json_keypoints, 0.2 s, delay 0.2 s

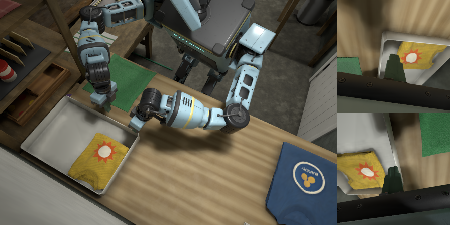R 611 -112 134, 16 10 -98, -97 -16 -18, 0. L 609 45 134, 27 -20 -94, 96 15 24, 0. Base. Camera 841 346 991, -39 -25 -89, -60 80 4
{"right": {"points": [591.7, -123.6, 252.1, 620.9, -110.1, 136.0, 601.4, -113.3, 132.5]}, "left": {"points": [577.4, 69.5, 247.5, 619.1, 46.7, 136.9, 599.9, 43.8, 132.1]}, "base": [0.0, 0.0, 0.000]}

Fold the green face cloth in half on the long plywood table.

{"right": {"points": [573.6, -122.2, 250.0, 608.9, -112.7, 134.4, 574.3, -112.6, 129.1]}, "left": {"points": [576.5, 65.4, 245.4, 620.5, 37.4, 135.9, 586.5, 37.7, 127.8]}, "base": [0.0, -0.2, 0.000]}
